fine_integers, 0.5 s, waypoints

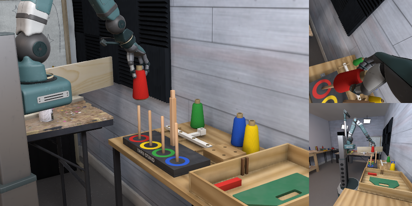R 516 -9 307, 2 -14 -99, 99 15 0, 43, tips 15 16 125, 24 73 125, 6 74 125. Base. Camera -571 -1180 612, 68 68 -26, 70 -71 -3
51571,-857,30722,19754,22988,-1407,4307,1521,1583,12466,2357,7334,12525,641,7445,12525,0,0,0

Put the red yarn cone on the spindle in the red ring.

50504,-698,19107,20011,23115,-1538,2838,1548,2840,12318,2268,6805,12448,643,6840,12415,-1,0,1
